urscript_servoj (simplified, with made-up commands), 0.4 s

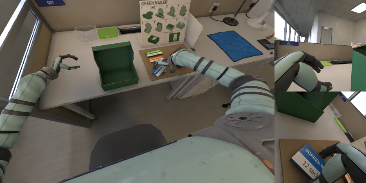R joints 36 69 -39 95 88 -49 6, 532 -328 21, 0 0 -100, 84 54 0, 77, tips 12 -6 104, 18 85 105, 4 84 106. L joints 31 46 -19 93 97 -26 19, 605 186 147, 25 -83 -50, -93 -6 -37, 36, tips 12 -15 104, 17 -64 105, 3 -63 105. Torso joints 201. Base. Head -16 53. Camera 152 -21 551, 42 -17 -89, -28 -96 5
right: servoj([0.6279, 1.1979, -0.6756, 1.6505, 1.5292, -0.8566, 0.1008])
right: rq_move(10)
right: set_thumb([0.012, -0.006, 0.104])
right: set_index([0.018, 0.085, 0.105])
right: set_middle([0.004, 0.084, 0.106])
left: servoj([0.5454, 0.8073, -0.3377, 1.6297, 1.6940, -0.4571, 0.3293])
left: rq_move(141)
left: set_thumb([0.012, -0.015, 0.104])
left: set_index([0.017, -0.064, 0.105])
left: set_middle([0.003, -0.063, 0.105])
set_torso([0.201])
set_base([0.000, 0.000, 0.0000])
set_head([-0.2841, 0.9318])

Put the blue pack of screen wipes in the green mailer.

right: servoj([0.6288, 1.1975, -0.6759, 1.6506, 1.5289, -0.8574, 0.1021])
right: rq_move(60)
right: set_thumb([0.012, 0.004, 0.104])
right: set_index([0.018, 0.076, 0.106])
right: set_middle([0.004, 0.078, 0.106])
left: servoj([0.5439, 0.8087, -0.3372, 1.6319, 1.6938, -0.4572, 0.3302])
left: set_thumb([0.013, -0.015, 0.105])
set_base([0.000, 0.000, -0.0001])
